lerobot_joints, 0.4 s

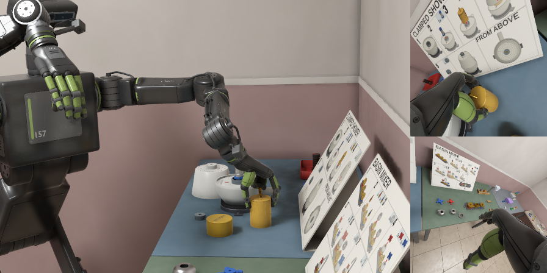R joints 113 37 -74 93 -101 98 -127, 520 -158 375, 0 0 -100, 100 0 0, 96, tips 15 -12 123, 21 106 124, 4 106 125, -13 107 122, -28 104 102. L joints 94 41 -108 82 59 -88 112, 579 339 62, 0 0 -100, -40 -92 0, 47, tips 15 -17 124, 24 -79 125, 5 -79 125, -10 -40 60, -21 -40 55. Torso joints 365. Base. Camera 1690 -722 586, -76 61 -22, 63 78 -4
{"right_j1.pos": 112.6, "right_j2.pos": 37.1, "right_j3.pos": -74.0, "right_j4.pos": 92.7, "right_j5.pos": -101.2, "right_j6.pos": 97.6, "right_j7.pos": -126.7, "right_grip.pos": 100, "right_thumb_x.pos": 15.0, "right_thumb_y.pos": -12.0, "right_thumb_z.pos": 123.1, "right_index_x.pos": 21.1, "right_index_y.pos": 105.6, "right_index_z.pos": 124.2, "right_middle_x.pos": 4.0, "right_middle_y.pos": 106.3, "right_middle_z.pos": 125.3, "right_ring_x.pos": -12.5, "right_ring_y.pos": 106.7, "right_ring_z.pos": 121.6, "right_little_x.pos": -28.1, "right_little_y.pos": 104.4, "right_little_z.pos": 102.2, "left_j1.pos": 93.5, "left_j2.pos": 41.4, "left_j3.pos": -107.8, "left_j4.pos": 82.1, "left_j5.pos": 59.5, "left_j6.pos": -87.7, "left_j7.pos": 111.6, "left_grip.pos": 49, "left_thumb_x.pos": 14.7, "left_thumb_y.pos": -17.2, "left_thumb_z.pos": 124.4, "left_index_x.pos": 24.3, "left_index_y.pos": -79.0, "left_index_z.pos": 125.3, "left_middle_x.pos": 4.9, "left_middle_y.pos": -79.3, "left_middle_z.pos": 124.9, "left_ring_x.pos": -9.8, "left_ring_y.pos": -40.4, "left_ring_z.pos": 60.5, "left_little_x.pos": -20.9, "left_little_y.pos": -39.9, "left_little_z.pos": 54.9, "t1.pos": 365.1, "forward.pos": 0.0, "left.pos": 0.0, "turn_left.pos": 0.0}

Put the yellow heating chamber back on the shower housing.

{"right_j1.pos": 112.6, "right_j2.pos": 37.1, "right_j3.pos": -74.0, "right_j4.pos": 92.8, "right_j5.pos": -101.2, "right_j6.pos": 97.6, "right_j7.pos": -126.7, "right_grip.pos": 100, "right_thumb_x.pos": 14.9, "right_thumb_y.pos": -12.0, "right_thumb_z.pos": 123.1, "right_index_x.pos": 21.1, "right_index_y.pos": 105.6, "right_index_z.pos": 124.2, "right_middle_x.pos": 3.9, "right_middle_y.pos": 106.3, "right_middle_z.pos": 125.3, "right_ring_x.pos": -12.6, "right_ring_y.pos": 106.7, "right_ring_z.pos": 121.6, "right_little_x.pos": -28.2, "right_little_y.pos": 104.3, "right_little_z.pos": 102.2, "left_j1.pos": 94.4, "left_j2.pos": 41.7, "left_j3.pos": -107.3, "left_j4.pos": 82.5, "left_j5.pos": 59.9, "left_j6.pos": -88.6, "left_j7.pos": 110.9, "left_grip.pos": 34, "left_thumb_x.pos": 16.2, "left_thumb_y.pos": -34.7, "left_thumb_z.pos": 121.5, "left_index_x.pos": 22.4, "left_index_y.pos": -69.0, "left_index_z.pos": 124.3, "left_middle_x.pos": 5.7, "left_middle_y.pos": -69.4, "left_middle_z.pos": 123.1, "left_ring_x.pos": -9.7, "left_ring_y.pos": -41.7, "left_ring_z.pos": 55.8, "left_little_x.pos": -20.9, "left_little_y.pos": -40.2, "left_little_z.pos": 51.6, "t1.pos": 365.1, "forward.pos": 0.0, "left.pos": 0.0, "turn_left.pos": 0.0}
